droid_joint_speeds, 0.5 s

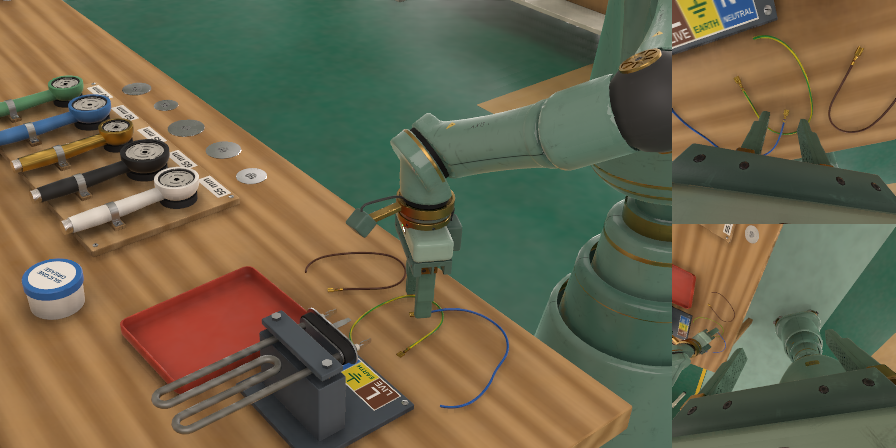R joints 130 0 -93 80 -95 114 -138, 407 66 392, 0 0 -100, 0 -100 0, 110. L joints 96 81 -121 114 95 -72 -104, 357 422 32, 0 0 -100, 34 -94 0, 40. Torso joints 324. Camera 281 1353 753, 16 -82 -55, -98 -20 1

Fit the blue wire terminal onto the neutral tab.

[0.00, 0.00, 0.00, 0.00, 0.00, 0.00, 0.00, 0.00, -0.01, -0.01, -0.01, -0.02, -0.01, 0.02, -0.01, 0.89, 0.000]
